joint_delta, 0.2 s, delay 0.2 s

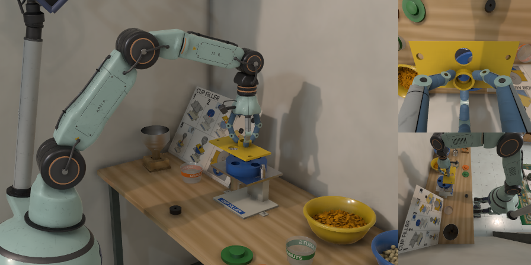R joints 6 22 75 0 74 -71, 527 -56 1003, -3 -1 -100, 42 91 -2, 36, tips 0 -28 146, 21 12 146, -23 13 146. Torso joints 181. Base. Camera -334 -1313 1584, 46 82 -34, 87 -49 -1

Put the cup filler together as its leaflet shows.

R465624307493567545485t500514495i485491493m516488492
